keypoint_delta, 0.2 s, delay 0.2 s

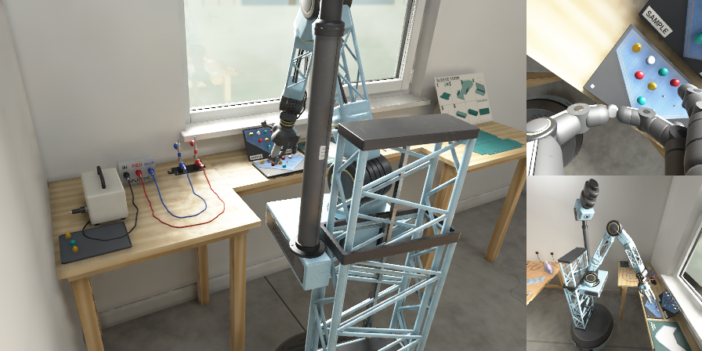R 84 693 1508, -13 96 25, 46 -17 87, 8, tips 0 -19 158, 30 95 176, 0 13 161, -30 96 176. Base. Camera 773, 1 46 89, 100 -3 0

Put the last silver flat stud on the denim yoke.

R563517573496498499486502486t500506497i500500500m500491495r500500500 B500500500
